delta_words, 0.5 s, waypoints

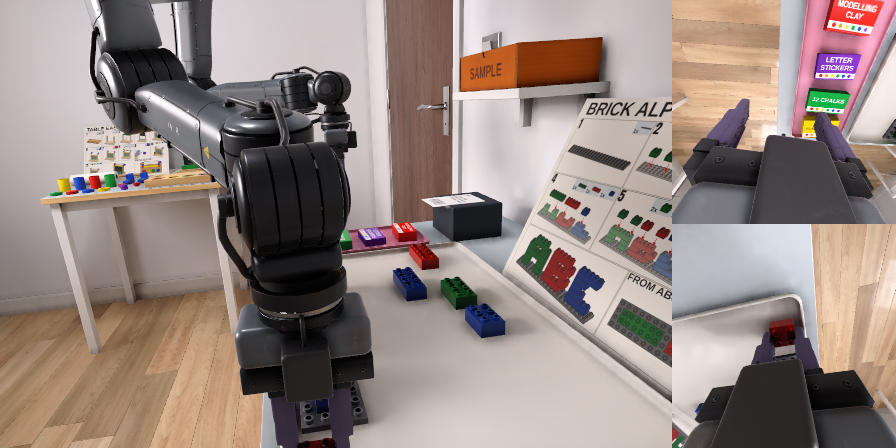R -36 269 280, 0 100 0, -99 0 -11, 30. L -6 182 961, 0 100 0, 0 0 -100, 94. Base. Camera 1062, -2 28 96, 100 7 0

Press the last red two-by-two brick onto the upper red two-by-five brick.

R left 1 up 65 away 43 tipaway 0 close 14 L right 0 B500500500
